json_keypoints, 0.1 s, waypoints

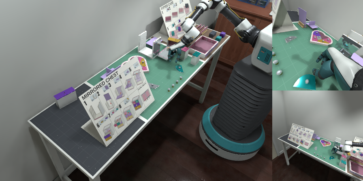R 520 -403 60, 25 26 -93, 71 -71 0, 14, tips 15 27 124, 15 67 126, 6 44 74, -10 40 66, -21 39 60. Base. Camera 1496 445 997, -44 -56 -70, -81 59 3
{"arm": {"points": [489.4, -433.8, 172.4, 507.7, -391.1, 60.5, 531.5, -414.8, 60.4], "thumb": [15.0, 26.8, 124.2], "index": [14.9, 67.2, 125.5], "middle": [6.2, 43.5, 74.0], "ring": [-9.8, 40.4, 66.2], "little": [-21.1, 38.7, 59.8]}, "base": [0.0, 0.0, 0.000]}

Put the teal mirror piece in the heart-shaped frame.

{"arm": {"points": [493.1, -432.4, 170.9, 511.9, -390.2, 58.9, 535.2, -413.8, 58.8], "thumb": [14.9, 26.9, 124.2], "index": [14.8, 67.3, 125.6], "middle": [5.7, 43.1, 73.8], "ring": [-9.9, 40.4, 66.2], "little": [-20.9, 38.7, 59.8]}, "base": [1.1, 0.1, 0.000]}
